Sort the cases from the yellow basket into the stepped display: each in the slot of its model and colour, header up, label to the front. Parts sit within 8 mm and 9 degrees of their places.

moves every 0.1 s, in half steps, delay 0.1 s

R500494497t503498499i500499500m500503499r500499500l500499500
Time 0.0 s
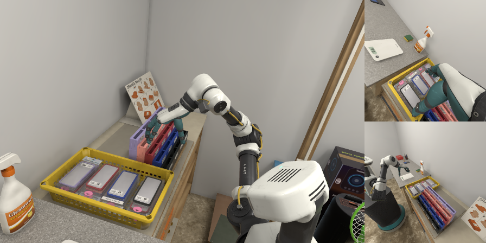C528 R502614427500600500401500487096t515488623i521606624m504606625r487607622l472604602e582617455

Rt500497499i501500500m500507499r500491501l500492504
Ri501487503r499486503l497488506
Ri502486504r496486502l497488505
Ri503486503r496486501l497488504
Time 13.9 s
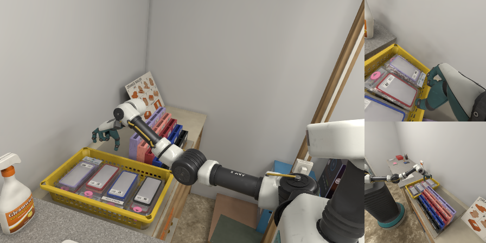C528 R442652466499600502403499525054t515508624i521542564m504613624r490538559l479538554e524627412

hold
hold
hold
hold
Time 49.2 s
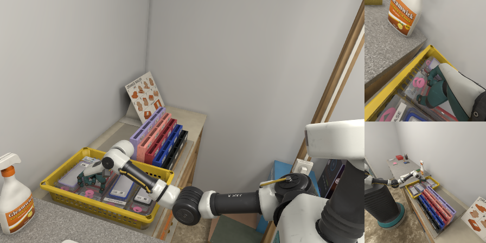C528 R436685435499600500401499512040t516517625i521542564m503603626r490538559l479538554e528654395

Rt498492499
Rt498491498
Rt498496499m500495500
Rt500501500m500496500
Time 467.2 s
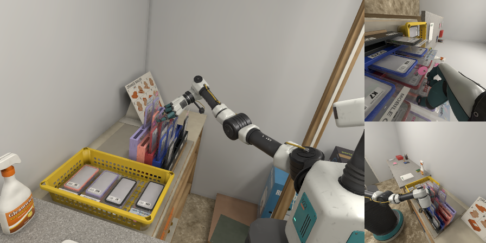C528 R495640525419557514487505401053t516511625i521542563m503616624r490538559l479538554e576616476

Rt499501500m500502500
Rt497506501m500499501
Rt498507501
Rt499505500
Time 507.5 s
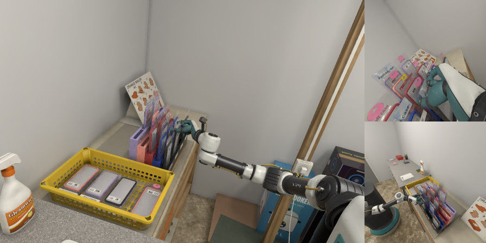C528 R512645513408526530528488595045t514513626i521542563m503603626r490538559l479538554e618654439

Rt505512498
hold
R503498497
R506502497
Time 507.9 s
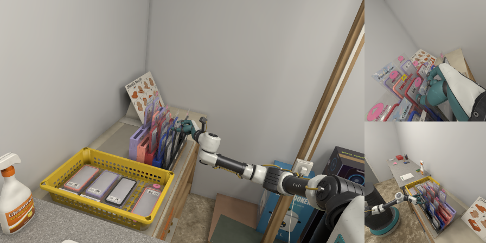C528 R512645513408526530528488595040t519518625i521542563m503605625r490538559l479538554e618654439

R509504498
R506506497
R503506497
R500510497
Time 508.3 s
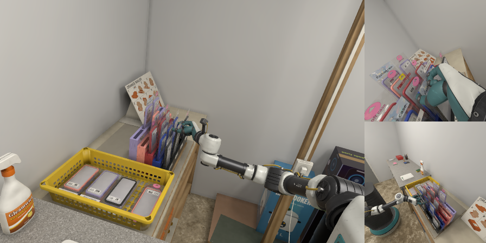C528 R513647513408526530528488595040t519519624i521542563m503605625r490538559l479538554e620653439

R500510497
R499508499
R496506498
R494506500
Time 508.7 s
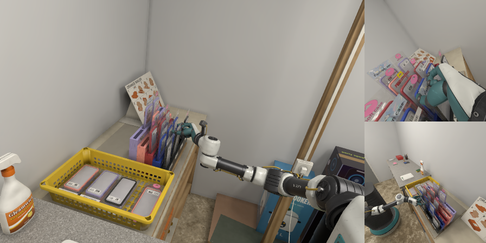C528 R513649513408526530528488595040t519519624i521542563m503605625r490538559l479538554e619655438

R494506500
R496506498
R499504496
R502502496
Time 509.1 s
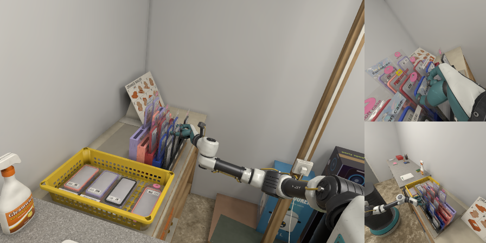C528 R512651514408526530528488595040t519519624i521542563m503605625r490538559l479538554e617657436

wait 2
R501496499
hold
Rt496494500m500506499
Rt493484499m500509498
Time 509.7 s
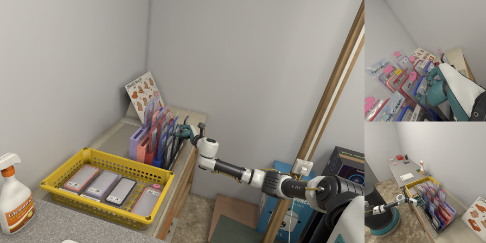C528 R512652514408526530528488595040t519519624i521542563m503605625r490538559l479538554e617657436

Rt492485499m500509498
Rt496488499m500506499
Rt501498500m500501500
Rt504503501m500498501
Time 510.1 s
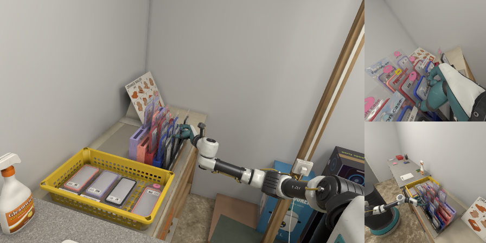C528 R512652514408526530528488595059t512504624i521542563m503615624r490538559l479538554e617657436

Rt504505501m500497501
hold
Rt501503500
hold
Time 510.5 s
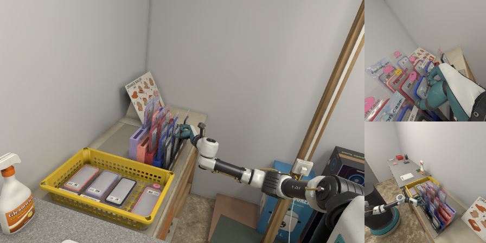C528 R512652514408526530528488595055t516508625i521542563m503613625r490538559l479538554e617657436

Rt500501500
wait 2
R507474496
R516450494
R528424489501500499500
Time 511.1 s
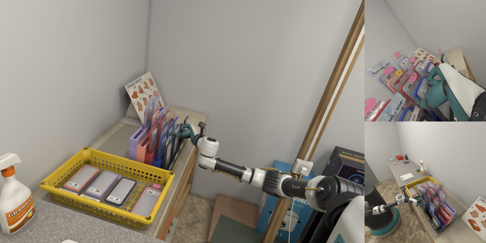C528 R512649514408526530528488595053t516509625i521542563m503613625r490538559l479538554e617656437

R534414481502498496500
R513414464506492486500
R487424450510486475500t499499500m501500500
R466446444512482468500
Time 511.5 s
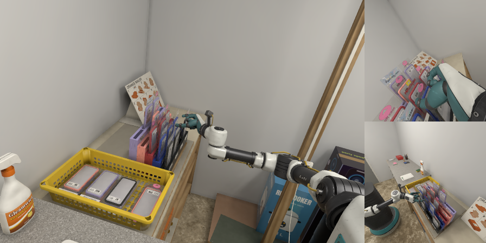C528 R516634509409531528524484596053t516509625i521542563m503613625r490538559l479538554e628641446

R455460444515480465500
R451474445513480467500
R449478446515480468500
R449480449515478468500m500501500
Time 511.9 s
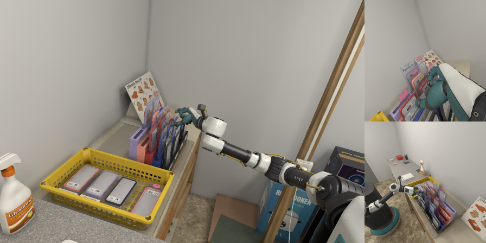C528 R508627498415549519505472596054t515508625i521542563m504613625r490538559l479538554e619644444

R449482449515478468500
R450482450513476467500
R452484452513476467500
R454486455513476470500
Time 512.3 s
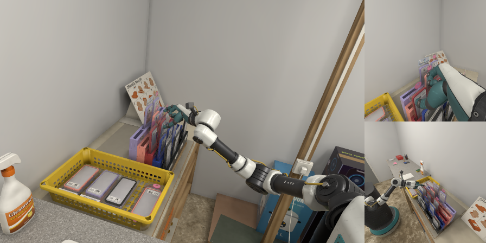C528 R497625488426566511483465592055t515508625i521542563m504613625r490538559l479538554e600651436

R456490456514474471500
R459492457514472471500
R463496458512474471500
R467506460510474472500
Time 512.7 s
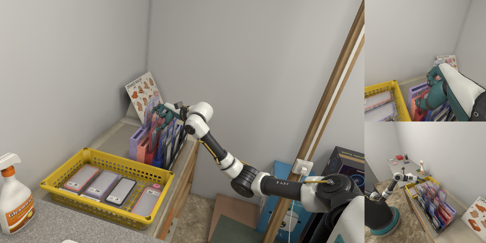C528 R489625479439579505459463583055t515508625i521542563m504613625r490538559l479538554e583650429

R467516460510472472500
R469530463510472472500
R469540463510472472500
R471552467507472472500
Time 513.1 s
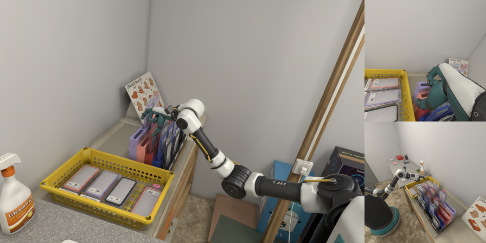C528 R482630471456590501437468571055t515508625i521542563m504613625r490538559l479538554e573647423

R469564471507470472500
R469572477507470472500
R469576480507472475500
R468580483507472475500
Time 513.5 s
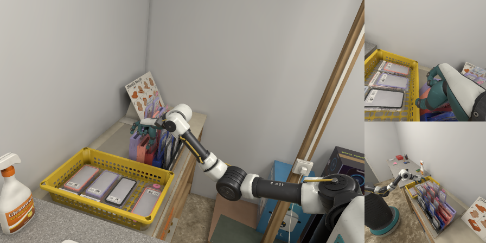C528 R476644466475597498419480554055t515508625i521542563m504613625r490538559l479538554e566645418

R470586484507470475500
R474584486506470476500
R480576486505474479500
R487558488504480483500
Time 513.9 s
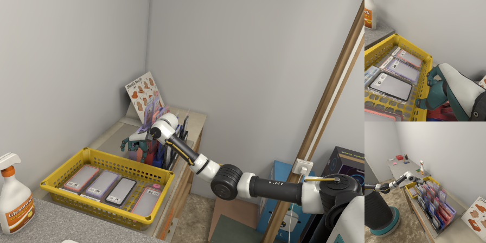C528 R470662464492600498407493536055t515508625i521542563m504613625r490538559l479538554e560640413

R491544490505484488500
R496522493
hold
hold
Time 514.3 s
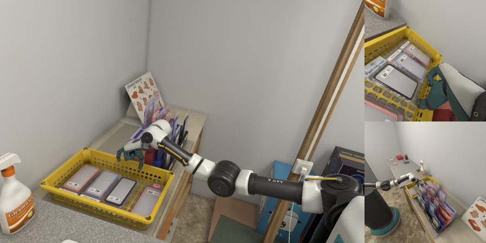C528 R469671462500600500404500527055t515508625i521542563m504613625r490538559l479538554e556635411

R503494497500500500500
hold
hold
hold
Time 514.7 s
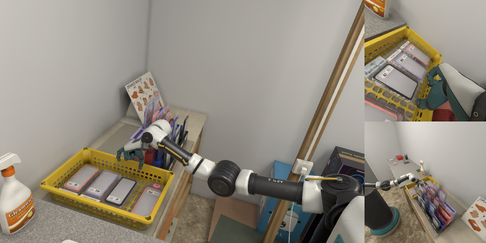C528 R469671462500600500404500527055t515508625i521542563m504613625r490538559l479538554e556634411

B503500500
B510499500
B520497500
B530495500
B537494500
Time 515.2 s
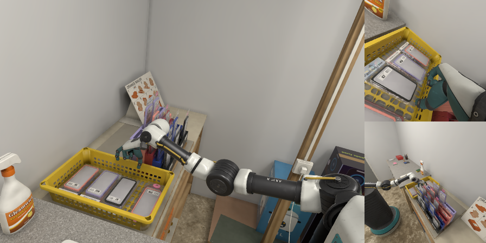C528 R466670463500600500404500527055t515508625i521542563m504613625r490538559l479538554e552634412

B539495500
B538495500
B534495500
B526496500
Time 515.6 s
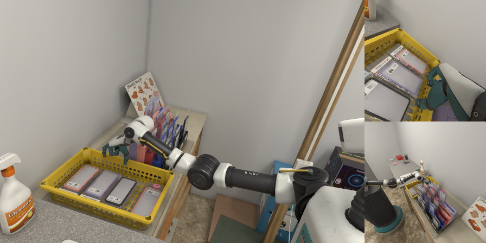C528 R449671469500600500404500527055t515508625i521542563m504613625r490538559l479538554e537634416

B515498500
hold
hold
hold
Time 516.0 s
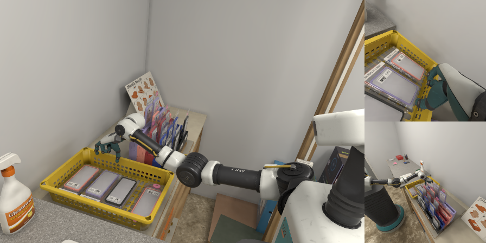C528 R442671471500600500404500527055t515508625i521542563m504613625r490538559l479538554e531635419

hold
hold
hold
hold
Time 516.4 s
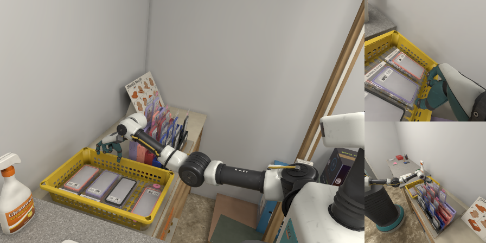C528 R443671470500600500404500527055t515508625i521542563m504613625r490538559l479538554e530634419

hold
hold
Rt500501500m500495501
hold
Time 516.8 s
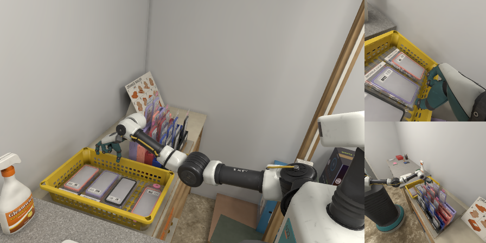C528 R443671470500600500404500527055t515508625i521542563m504613625r490538559l479538554e530634419

Rm500495501
Rm500497500
hold
hold
Rm500499500
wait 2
R510498478
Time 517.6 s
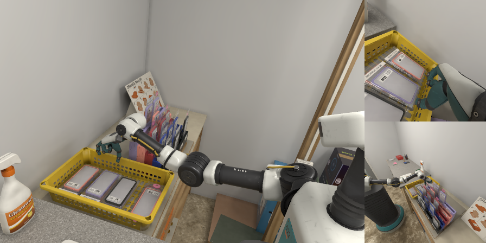C528 R443671471500600500404500527050t515509625i521542563m504606625r490538559l479538554e530634419

R518500457500498500500
R528504435500496500500
R534504421500496500500
R541510407500494500500
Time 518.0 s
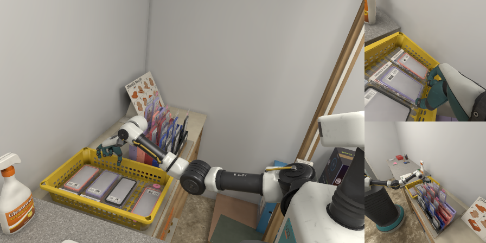C528 R446671464500600500403500526050t515509625i521542563m504606625r490538559l479538554e534644417

R544514399500494500500
R544520396500492500500
R542524400500492500500
R538536410500490500500
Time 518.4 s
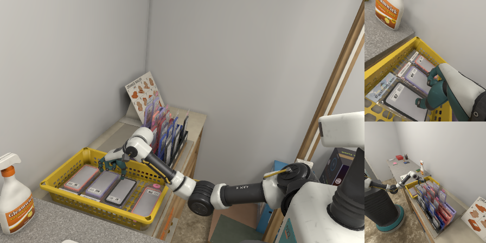C528 R454675445499600501402499522050t515509625i521542563m504606625r490538559l479538554e543661410

R530548425499490501500
R518554454
R510552481499498499500
R502544496
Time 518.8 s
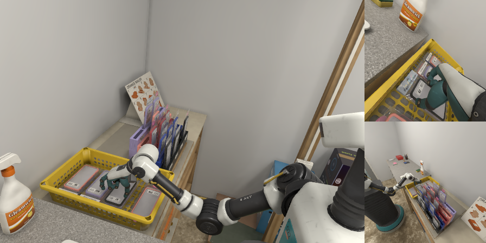C528 R460684430498600501401498516050t515509625i521542563m504606625r490538559l479538554e550672401

R500532500
R499520499
R500512497
R504506496
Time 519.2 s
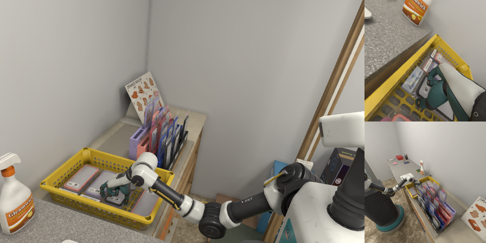C528 R460692430499600500401499516050t515509625i521542563m504606625r490538559l479538554e552674400

R510500496
R512496495
R510496496
R506496497
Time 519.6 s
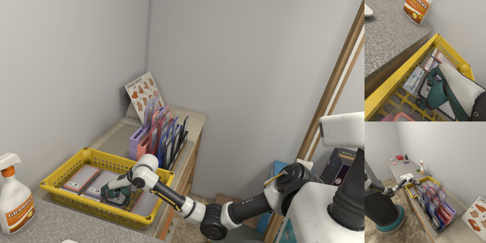C528 R461693429499600501401499516050t515509625i521542563m504606625r490538559l479538554e554675400

R503494497
R500488497
R494480500
R479482500
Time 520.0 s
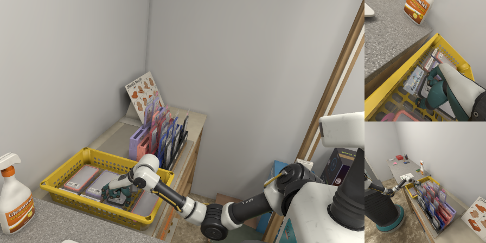C528 R462692429499600500401499516050t515509625i521542563m504606625r490538559l479538554e554675400

R462490502
R452498503
R449498503500502500500
R450498501
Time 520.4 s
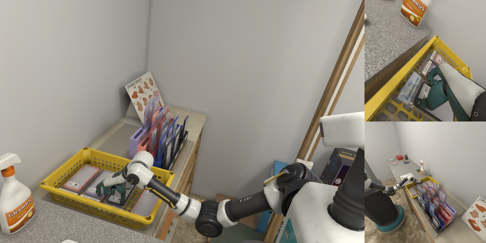C528 R455691430499600500401499516050t515509625i521542563m504606625r490538559l479538554e548670399

R452496503
R453496504501502501500
R452496503
R452498500500502500500
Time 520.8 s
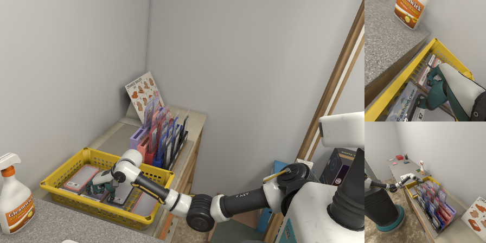C528 R444691431500600500402499517050t515509625i521542563m504606625r490538559l479538554e539663398

R453498502
R472504501
R490508501
R501510499
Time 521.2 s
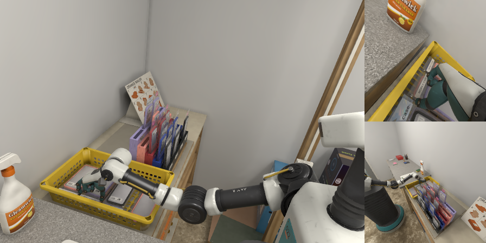C528 R435692432500600500402500518050t515509625i521542563m504606625r490538559l479538554e532654398

R503504497
R503502497
hold
hold
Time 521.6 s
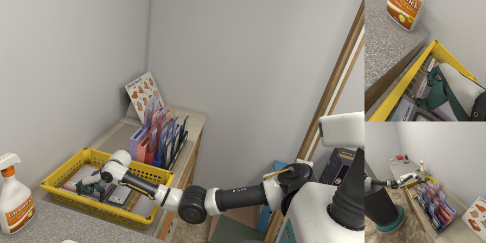C528 R435693432499600500402499518050t515509625i521542563m504606625r490538559l479538554e532655398

hold
Rt500505500m500497500
Rm500489501
Rt500505500
Rt499508499
Rt499509499
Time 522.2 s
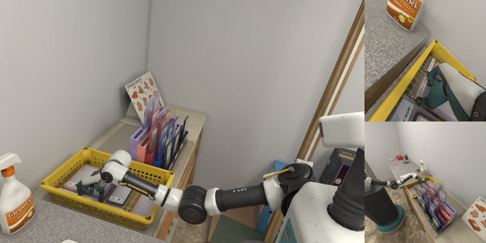C528 R435693432499600500402499518043t515513625i521542563m504599626r490538559l479538554e532655398

Rt499510499
Rt499510499
Rt499510499
Rt500509499
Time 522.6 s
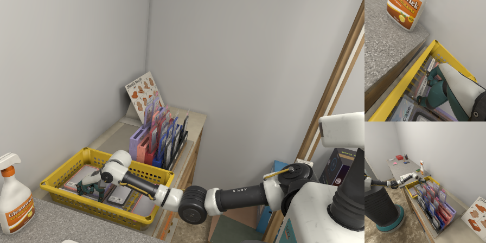C528 R435694432499600500402499518041t514515624i521542563m504601626r490538559l479538554e532655398

hold
hold
Rt502497500m501491500
Rt502496500
Rt503495500
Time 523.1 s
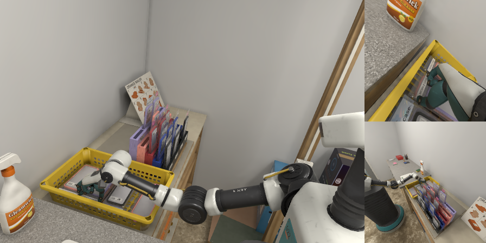C528 R435694432499600500402499518042t515514624i521542563m504600626r490538559l479538554e532655398

Rt501499500m500493500
Rt500503500
Rt498508501m500494500
hold
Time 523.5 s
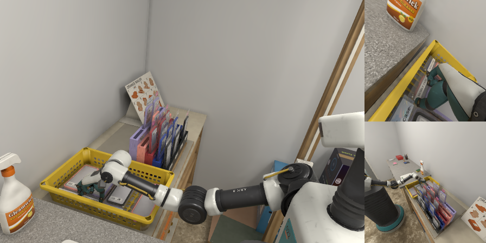C528 R435694432499600500402499518044t516510624i521542563m504596625r490538559l479538554e532655398

hold
Rt499506499
Rt499508498
Rt498510497
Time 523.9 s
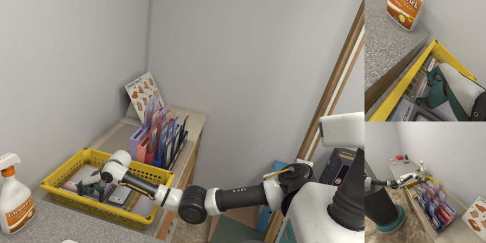C528 R435694432500600500402500518044t515511625i521542563m504596625r490538559l479538554e532655398

Rt498513497
Rt499516497
R501492499497502500500t500517498
R503482500491502502500
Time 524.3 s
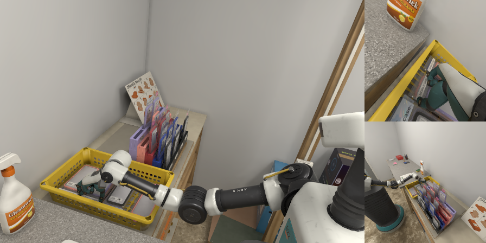C528 R435694432499600500402499518042t514514623i521542563m504600625r490538559l479538554e532655398

R503468503484500506500
R504456504477498507500t502499501
R504450502473498508500t503498502
R503446500470500508500t504501502
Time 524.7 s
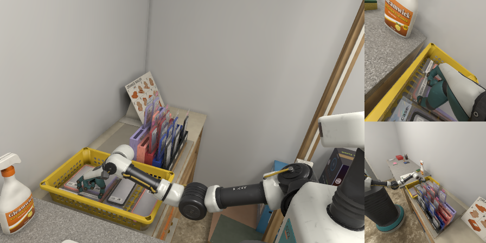C528 R435688433496599488402498518042t515514624i521542563m504600625r490538559l479538554e533654401

R502450493470500508500
R498450486470500508500t501510500m500494500
R496466471480500505500t498511500m500493500
R492486461494500503500
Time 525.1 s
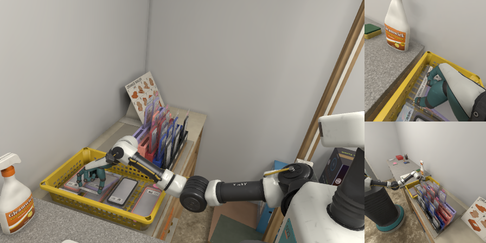C528 R435679430490594468402496519043t518511626i521542563m504596626r490538559l479538554e534652407

R494502460503500500500
R496502477
hold
R503496500
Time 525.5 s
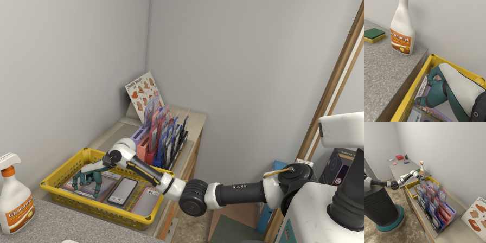C528 R433679425490594468402496519043t516512626i521542563m504597626r490538559l479538554e533653404

hold
hold
Rt499492499m500507500
Rt499480497m500511499
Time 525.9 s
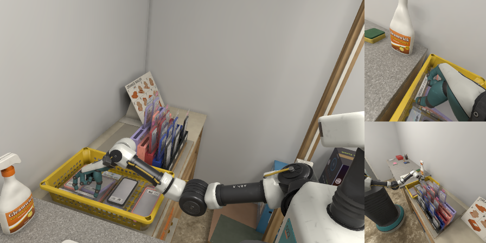C528 R434679425490594468402496519043t516512626i521542563m504597626r490538559l479538554e533653404

Rt499481497
Rt499488498m500511498
Rt500503500m500507499
Rt500509501m500505499
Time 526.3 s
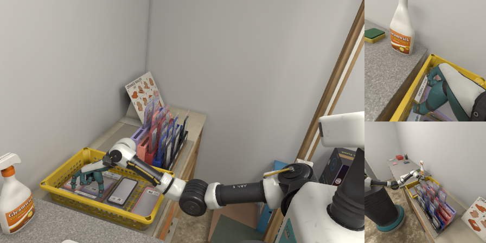C528 R434679425490594468402496519067t514494623i521542563m504610624r490538559l479538554e533653404

Rt501509501m500503500
Rt500506500
hold
Rt500502500
hold
